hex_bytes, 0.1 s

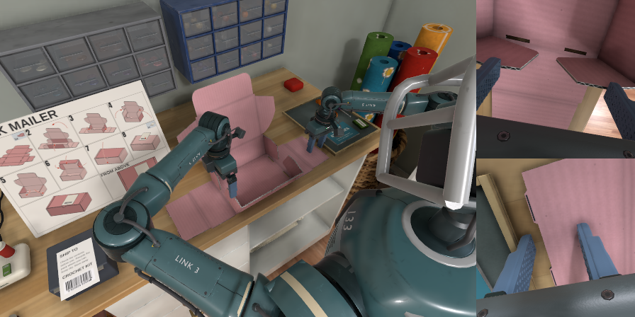R 266 691 691, -8 100 -4, -84 -9 -54, 44. L -68 605 472, 2 100 -1, 54 -2 -84, 108. Base. Camera 706, -3 73 68, 100 4 0

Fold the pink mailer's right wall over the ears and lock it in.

7FF8427ED80080080098D800800800800800800048800800800
